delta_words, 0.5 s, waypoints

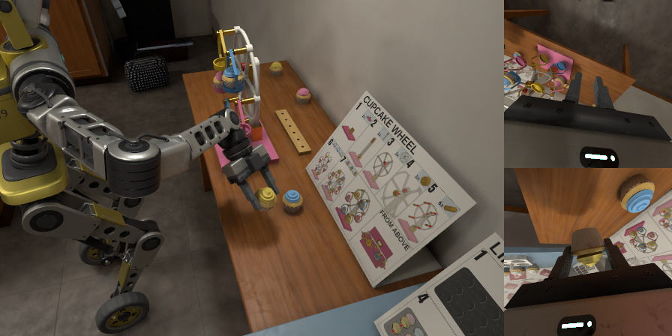R 32 644 559, 48 75 -46, 68 2 73, 58. L -411 396 1106, 30 94 -16, -32 26 91, 24. Base. Camera 768, 0 70 72, 100 0 0

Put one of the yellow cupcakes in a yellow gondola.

R left 106 up 73 away 149 tipaway 8 ccw 26 tipleft 8 close 4 L right 0 B500500500
